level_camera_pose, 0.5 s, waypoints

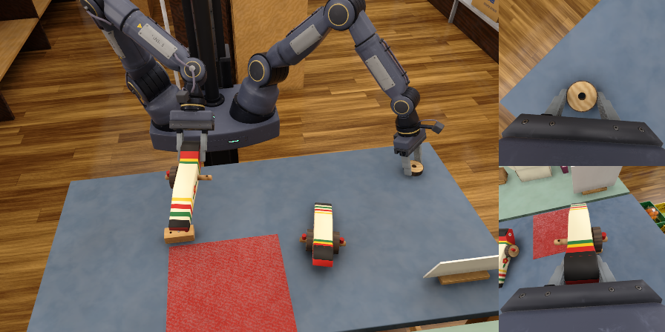R -185 712 796, -5 71 -70, -100 -1 7, 48. L 474 902 931, 24 94 -24, -69 0 -72, 56. Base. Camera 1717, -3 69 73, 100 5 0
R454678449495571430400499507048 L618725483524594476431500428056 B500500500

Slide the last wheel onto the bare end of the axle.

R454678449495571430400499507038 L618723483524594476431500428047
